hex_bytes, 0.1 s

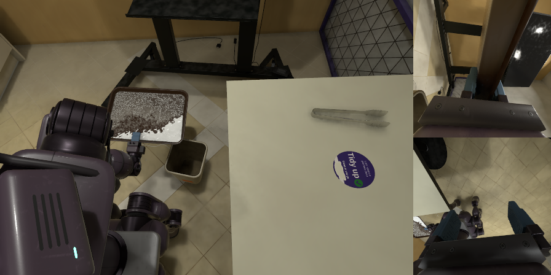R 156 564 -359, 0 100 1, -1 1 -100, 94. L -425 1089 580, 6 -8 99, 6 -99 -9, 22. Camera 1537, -6 89 46, 100 7 0

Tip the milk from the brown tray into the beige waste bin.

8008008008008008000008048088017F37FF80CFF3
